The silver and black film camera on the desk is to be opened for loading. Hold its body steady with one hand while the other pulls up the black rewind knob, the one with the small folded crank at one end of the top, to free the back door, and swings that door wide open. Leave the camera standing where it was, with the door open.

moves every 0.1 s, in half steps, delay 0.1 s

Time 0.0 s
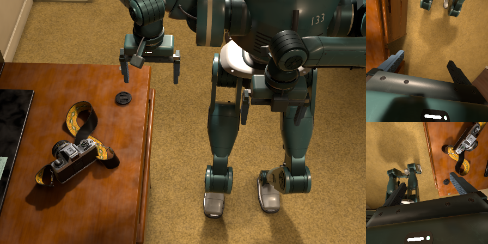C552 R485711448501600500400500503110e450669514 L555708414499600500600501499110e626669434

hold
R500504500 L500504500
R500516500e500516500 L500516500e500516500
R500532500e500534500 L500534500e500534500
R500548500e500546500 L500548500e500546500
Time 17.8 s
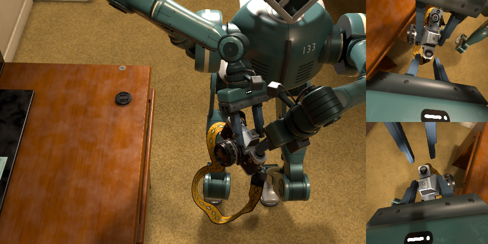C552 R544719409521576438415483450050e470671485 L552713400468592523585517549034e618694435

hold
hold
hold
hold
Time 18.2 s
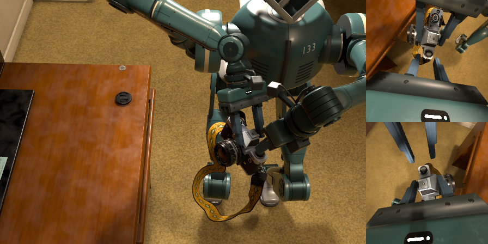C552 R544719409521576438415483450050e470671485 L552713400468592523585517549034e618694435

hold
hold
hold
hold
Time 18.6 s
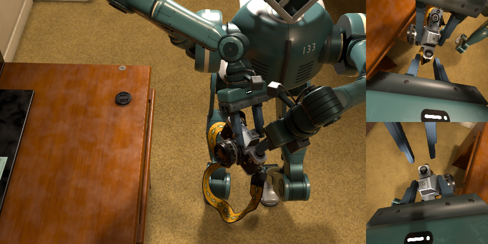C552 R544719409521576438415483450050e470671485 L552713400468592523585517549034e618694435

hold
L495518514498496504500
L491536527496494506500
L493540524
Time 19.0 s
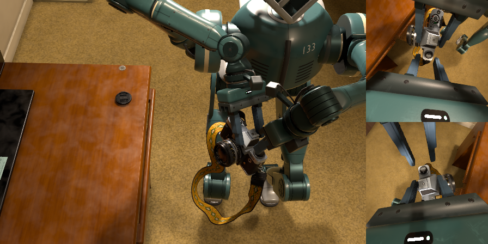C552 R544719409521576438415483450050e470671485 L551715402467592522584519550034e620694434

L495528510
L496518502
L498510500
hold
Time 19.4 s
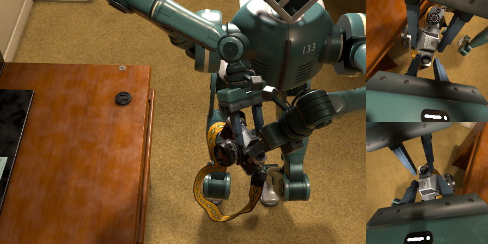C552 R544719409521576438415483450050e470671485 L550721404465592521584520551034e626698432

hold
L500500502500500500467
R500496502
hold
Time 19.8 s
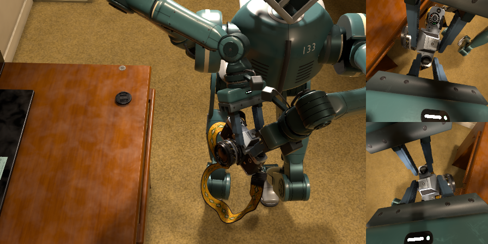C552 R544719409521576438415483450050e470671485 L550721404465592521584520551020e627698432

hold
hold
hold
hold
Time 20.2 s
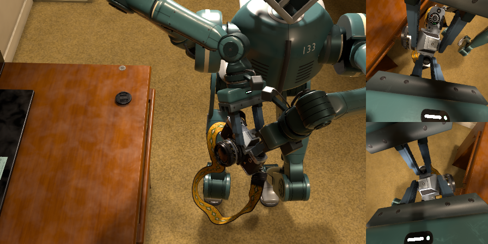C552 R544719409521576438415483450050e470671485 L550721404465592521584520551019e627698432

hold
L502494500
L504488500
L504482500
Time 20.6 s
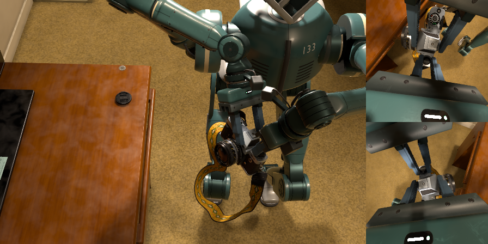C552 R544719409521575438415483450050e470671485 L550721404465592521584520551019e626698432

L506480500
L504488500
L502496500500500500514
hold
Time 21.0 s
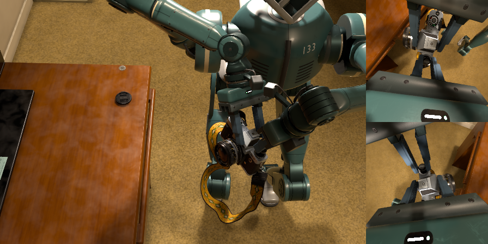C552 R544719409521575438415483450050e470671485 L551718404465591521584520551019e626697433

hold
hold
hold
hold
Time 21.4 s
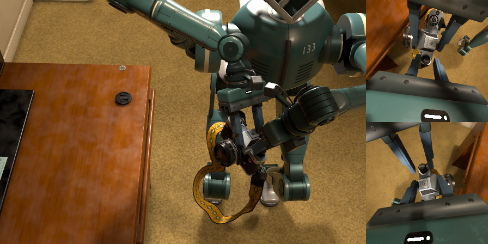C552 R544720409521576438415483450050e470671485 L551718404465591521584520551033e626697433

hold
hold
hold
hold
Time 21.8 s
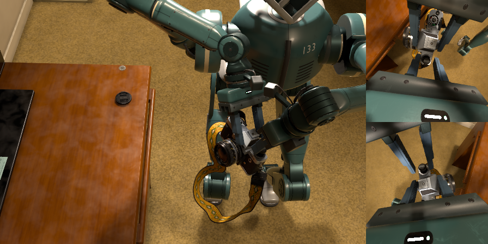C552 R544719409521576438415483450050e470671485 L551718404465591521584520551033e626697433

hold
hold
hold
hold
